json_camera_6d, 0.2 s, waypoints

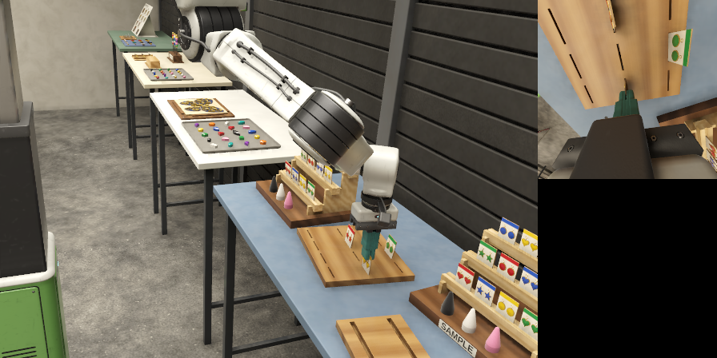R 232 172 1206, -6 92 38, 98 -2 20, 1. Base. Camera 671, 5 -92 -38
{"arm": {"position": [0.232, 0.172, 1.206], "rotation": [-0.194, -0.387, 0.901, 0.979, -0.022, 0.201], "gripper": 0.001}, "base": [0.000, 0.000, 0.000]}

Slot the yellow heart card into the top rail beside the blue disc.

{"arm": {"position": [0.232, 0.166, 1.204], "rotation": [-0.194, -0.388, 0.901, 0.979, -0.023, 0.201], "gripper": 0.000}, "base": [0.000, 0.000, 0.000]}
